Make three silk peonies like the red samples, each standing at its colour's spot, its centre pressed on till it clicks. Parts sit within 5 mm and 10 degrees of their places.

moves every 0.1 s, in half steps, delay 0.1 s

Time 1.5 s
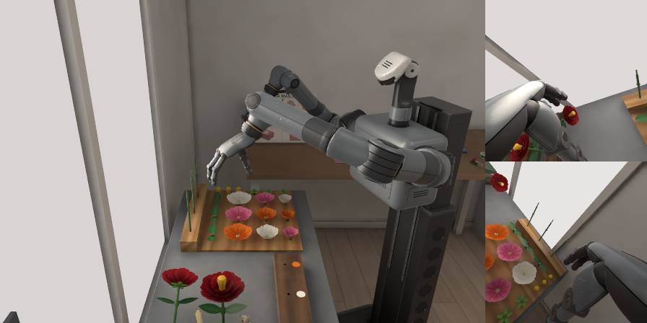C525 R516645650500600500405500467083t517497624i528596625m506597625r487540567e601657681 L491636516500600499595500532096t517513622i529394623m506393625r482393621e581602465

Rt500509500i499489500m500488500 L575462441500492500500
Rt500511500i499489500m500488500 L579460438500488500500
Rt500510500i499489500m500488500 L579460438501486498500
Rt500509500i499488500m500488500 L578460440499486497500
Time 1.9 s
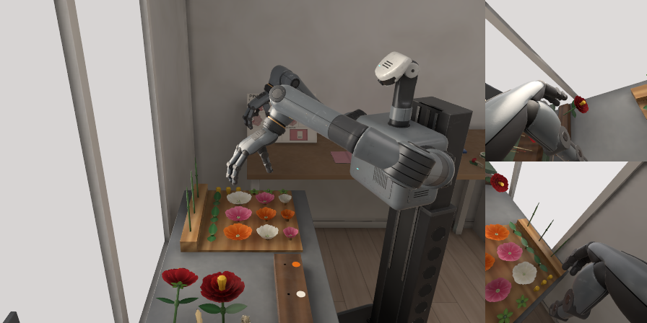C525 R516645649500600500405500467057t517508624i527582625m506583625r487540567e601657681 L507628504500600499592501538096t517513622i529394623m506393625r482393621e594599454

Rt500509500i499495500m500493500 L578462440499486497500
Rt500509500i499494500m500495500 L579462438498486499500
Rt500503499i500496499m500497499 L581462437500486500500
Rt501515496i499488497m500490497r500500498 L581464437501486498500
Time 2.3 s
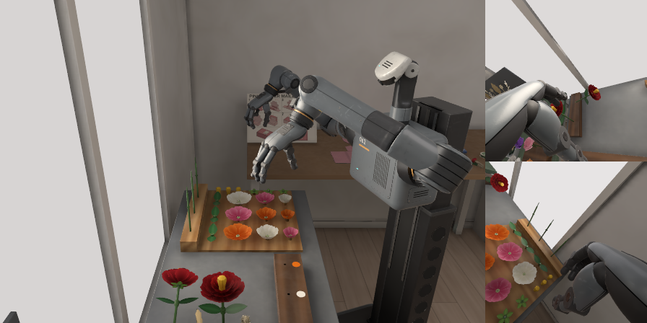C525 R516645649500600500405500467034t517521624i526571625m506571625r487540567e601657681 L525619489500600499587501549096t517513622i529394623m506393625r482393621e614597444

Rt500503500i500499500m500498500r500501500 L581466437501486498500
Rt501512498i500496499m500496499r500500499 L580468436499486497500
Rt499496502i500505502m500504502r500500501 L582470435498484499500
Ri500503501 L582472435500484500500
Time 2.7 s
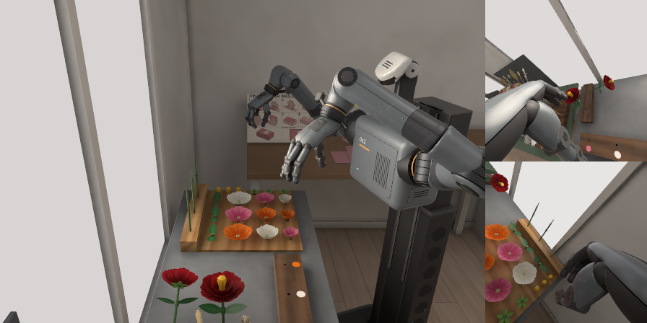C525 R516645649500600500405500467019t518530622i525565624m506566623r487540566e601657681 L543612476500600500582500558096t517513622i529394623m506393625r482393621e632598440

Rt499494501m500503501 L581472437501486498500
L581474437499486497500
L581476437499486497500
L580478436500486500500
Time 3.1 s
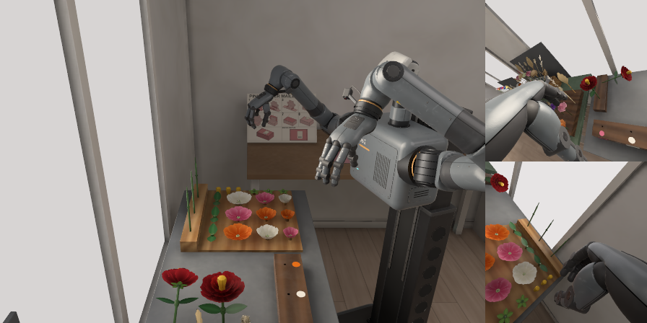C525 R516645649500600500405500467027t517525624i525569625m506569625r487540567e601657681 L559607464500600500576500565096t517513622i529394623m506393625r482393621e647600441

L580480436500486500500
L584480436499486497500
L582482435499486497500e563522521
L582484435500486500500e560528522
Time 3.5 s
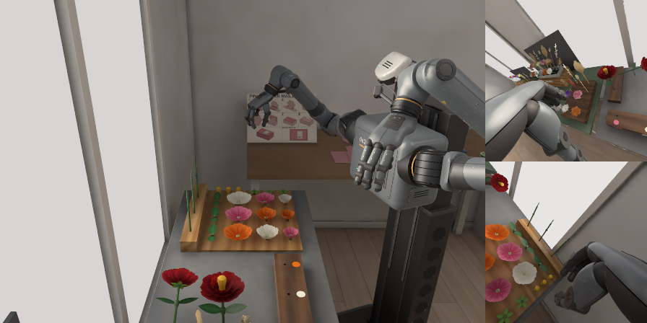C525 R516645649500600500405500467028t517524623i525569625m506569625r487540567e601657681 L579602448500600500568500574096t517513622i529394623m506393625r482393621e668605446

L581484437500486500500
L578486440498488499500
L571486445498492499500
L557490454
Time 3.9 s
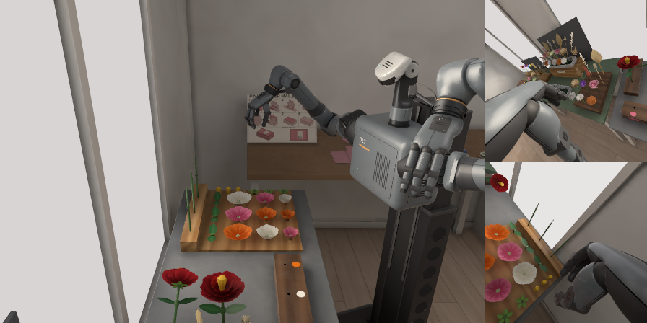C525 R516645649500600500405500467028t517524623i525569625m506569625r487540567e601657681 L594600437500600500561500579096t517513622i529394623m506393625r482393621e676609450

R500500500 L544492464501498498500
L533494474
L521496484500498500500
L511498492
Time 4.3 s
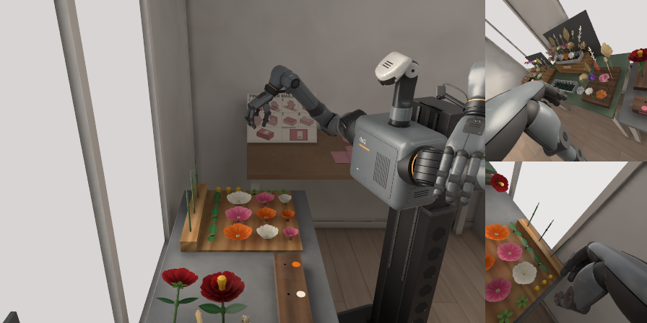C525 R516645649500600500405500467028t517524623i525569625m506569625r487540567e601657681 L605598429500600500560499580096t517513622i529394623m506393625r482393621e682611454

hold
hold
hold
hold
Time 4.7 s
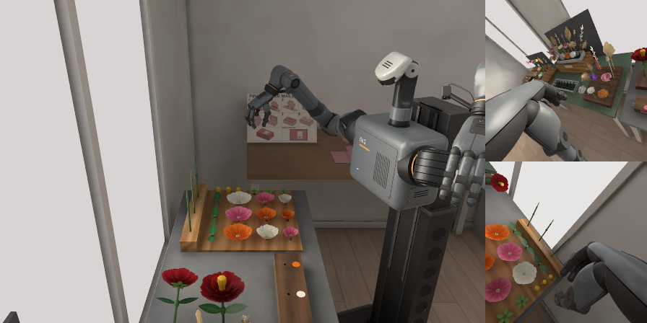C525 R516645649500600500405500467028t517524623i525569625m506569625r487540567e601657681 L606597428500600500559500581096t517513622i529394623m506393625r482393621e683612455

B499500501
B495500508
B489500520
R503498499 B481499535
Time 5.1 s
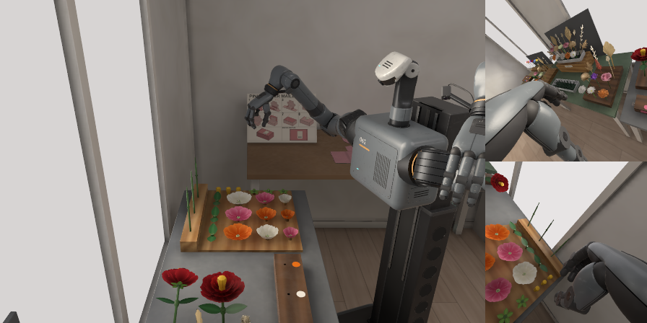C525 R516645649501600500406501467028t517524623i525569625m506569625r487540567e601657681 L607598428500600500559500581096t517513622i529394623m506393625r482393621e684612455

L509498500 B473499548
L511498501 B467498557
R504498500 B462498564
L505498503 B459497571
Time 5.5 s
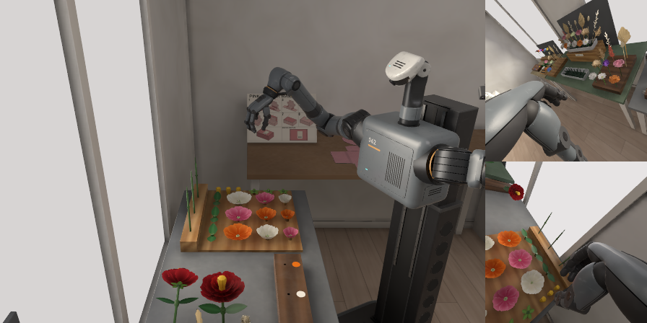C525 R516645636500600500411501455028t517524623i525569625m506569625r487540567e596657680 L635598428500600500548500588096t517513622i529394623m506393625r482393621e708612466

B456497575
B456497576
B456497573
B458497571
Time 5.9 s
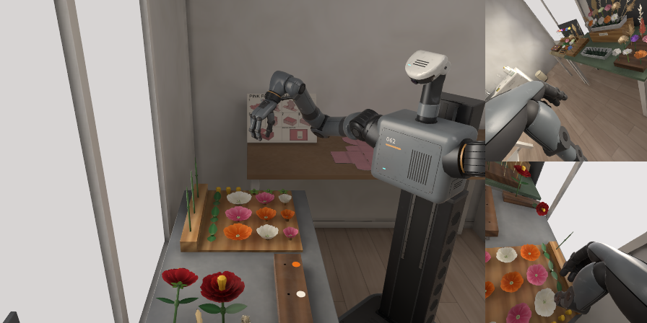C525 R520645615500600500423500437028t517524623i525569625m506569625r487540567e588657675 L683597439500600500527500596096t517513622i529394623m506393625r482393621e744612491

B462497564
B467498556
B473498545
L493500497 B479499533
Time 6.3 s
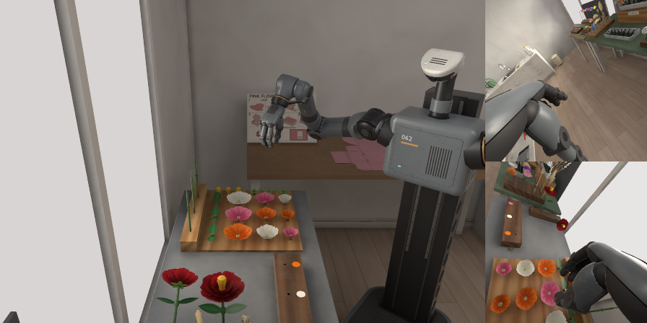C525 R528644598500600500437500422028t517524623i525569625m506569625r487540567e583657670 L723597458499600500507500600096t517513622i529394623m506393625r482393621e772612521

R497502501 B487499520
B496499507
R496502498 L492502494 B505499503
B515499505
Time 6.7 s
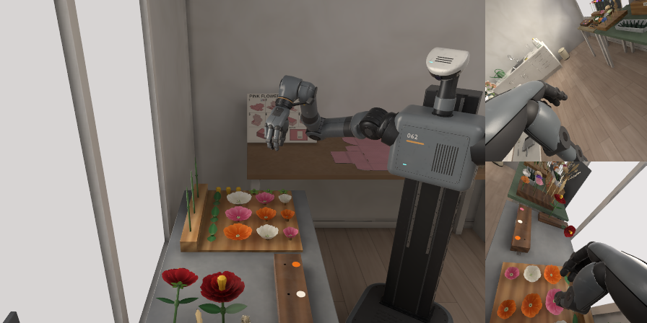C525 R532644593500600500442500418028t517524623i525569625m506569625r487540567e581657668 L735597466499600500501500600096t517513622i529394623m506393625r482393621e781612533

R495502496 L495502493 B526500511
B537500516
B546501520
B553501521
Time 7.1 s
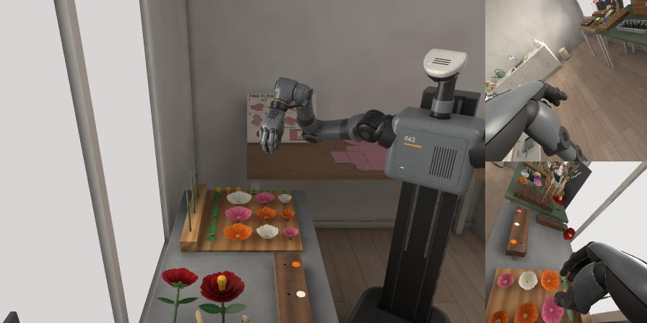C525 R526644583500600500444500417028t517524623i525569625m506569625r487540567e575657658 L731597459500600500499500600096t517513622i529394623m506393625r482393621e776612526

L498502495 B559501522
R499500497 B565501522
B567502522
B568502523
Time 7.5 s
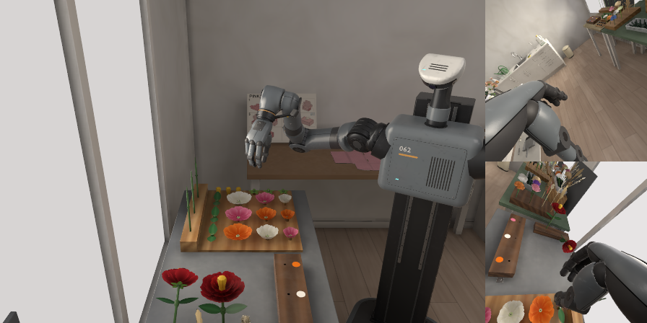C525 R511645549500600500449500414028t517524623i525569625m506569625r487540567e552657624 L724597438500600500493500600096t517513622i529394623m506393625r482393621e763612506

B568502522
B564502520
B560502519
B553501516
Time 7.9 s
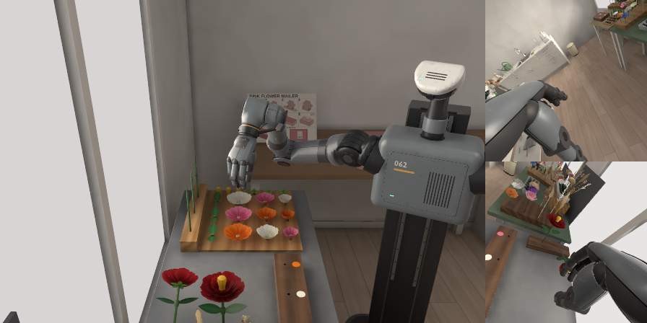C525 R498645513500600501455501411028t517524623i525569625m506569625r487540567e535657592 L718598417500600500486500599096t517513622i529394623m506393625r482393621e753612489

R504498506 L502498505 B546501512
B538501510
B528501509
B517501504
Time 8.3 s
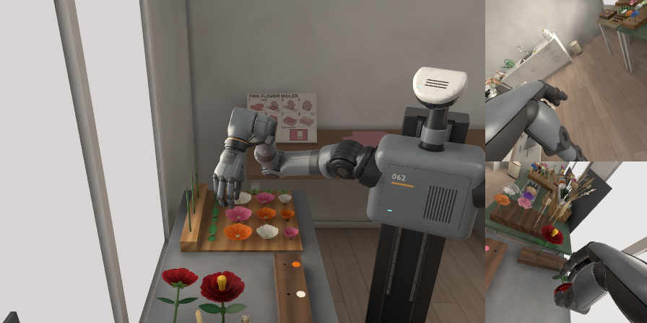C525 R491645490500600501459501409028t517524623i525569625m506569625r487540567e526657573 L714597403500600500482500598096t517513622i529394623m506393625r482393621e747612477

hold
B500501493
R502498505 B498501485
B499501476
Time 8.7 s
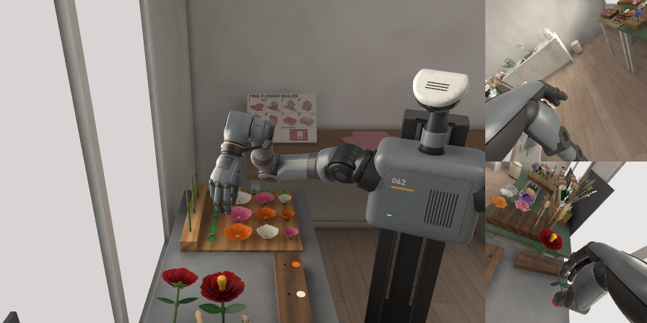C525 R490645489500600501458501409028t517524623i525569625m506569625r487540567e526657573 L713597401500600500482500598096t517513622i529394623m506393625r482393621e746612474

R496502498 L495502496 B500501467
R496502498 B500501459
R499500502 B499501450
L499498502 B498501444
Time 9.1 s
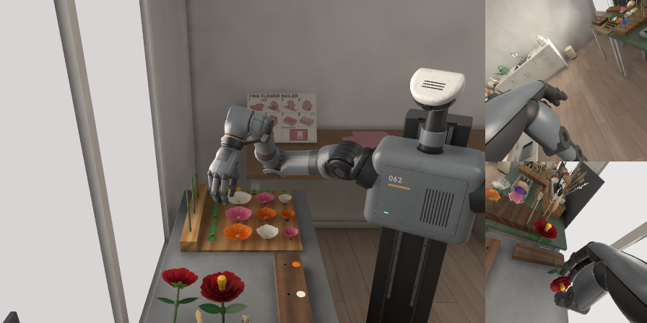C525 R488645502500600501451501413028t517524623i525569625m506569625r487540567e531657582 L702598394500600500491500600096t517513622i529394623m506393625r482393621e742612466

B498501438
B499501433
B499501428
R498500499 B498501423
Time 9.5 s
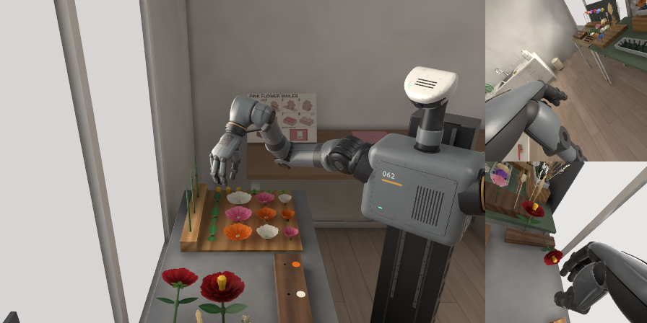C525 R488645534500600500434500425028t517524623i525569625m506569625r487540567e549657605 L675597385500600500512500599096t517513622i529394623m506393625r482393621e727612443

R499500502 B498501420
B499501418
B499501417
L498500499 B498501416
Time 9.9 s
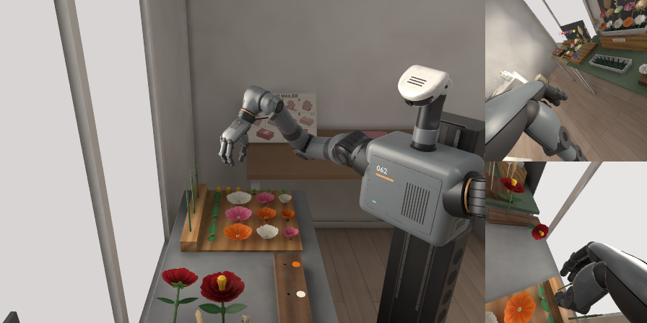C525 R496645570500600500418500443028t517524623i525569625m506569625r487540567e573657625 L643597380500600500535500594096t517513622i529394623m506393625r482393621e706612424

B498501417
B499501421
B499501425
B499501428
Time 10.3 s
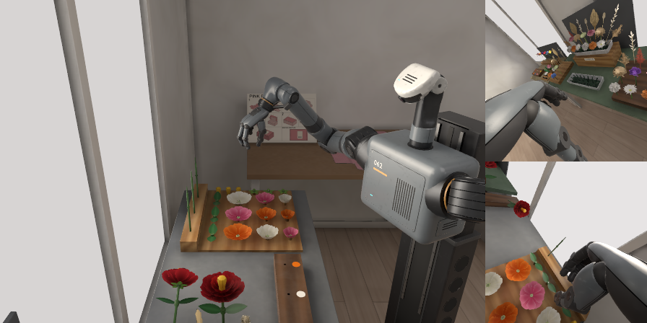C525 R513645603500600500406500465028t517524623i525569625m506569625r487540567e600657638 L609597383500600500557500582096t517513622i529394623m506393625r482393621e682611411

B499501433
B500501439
B500501445
L501500498 B500501453
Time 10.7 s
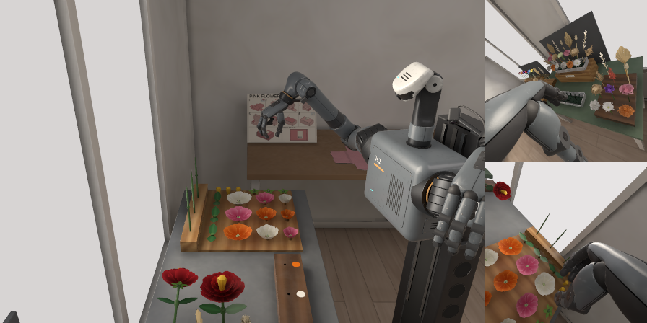C525 R532645626500600500401500484028t517524623i525569625m506569625r487540567e623657643 L583597391500600500572500570096t517513622i529394623m506393625r482393621e661611405

R499500497 B499501461
L503500499 B500501470
B500501479
R498500499 B500501487
